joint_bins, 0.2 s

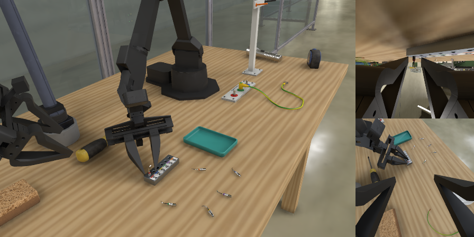R joints 45 -7 117 36 37 131, 309 -120 183, 17 67 -73, 95 -31 -6, 66. L joints 74 24 120 72 -38 -43, 307 45 28, 73 -43 -53, 52 85 2, 22. Camera 685 -253 408, -60 63 -49, 74 67 -5

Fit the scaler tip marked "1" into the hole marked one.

128 128 128 128 128 128 255 128 128 128 129 128 127 84
